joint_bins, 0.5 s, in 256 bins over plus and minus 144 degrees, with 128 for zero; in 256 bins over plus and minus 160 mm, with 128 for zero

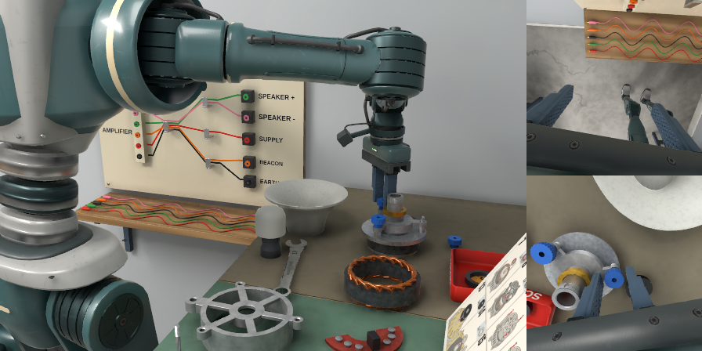R joints 81 62 -100 84 -93 72 -116, 481 -403 83, 1 0 -100, 66 75 0, 33. L joints 72 -23 59 101 103 115 110, 442 372 251, 0 0 -100, 0 -100 0, 110. Torso joints 498. Base. Camera -543 -737 481, 81 49 -31, 51 -86 -2

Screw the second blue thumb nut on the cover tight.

128 128 129 128 128 128 126 45 128 128 128 128 128 128 128 255 127 128 128 128
